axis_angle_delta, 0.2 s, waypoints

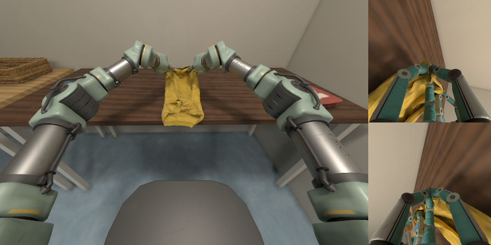R 829 -54 921, 84 31 -44, -50 18 -84, 1, tips 0 -3 146, 6 6 148, -12 7 144. L 828 87 921, 85 -30 -44, 50 18 84, 4, tips 0 8 147, 9 -6 147, -9 -5 146. Base. Head 0 40. Camera 112 0 1132, 76 0 -65, 0 -100 0

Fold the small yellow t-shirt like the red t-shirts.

right position: 0.0 0.1 0.0; rotation: 0.00 -0.98 -0.17 0.1; gripper: 4.4; thumb: 0.0 3.1 -2.4; index: -3.8 -2.4 -4.1; middle: 3.4 -2.0 -3.0
left position: 0.0 0.0 0.0; rotation: -0.31 -0.87 0.39 0.1; gripper: 4.3; thumb: 0.0 -3.3 -2.5; index: -3.6 2.2 -3.6; middle: 3.7 2.2 -3.5
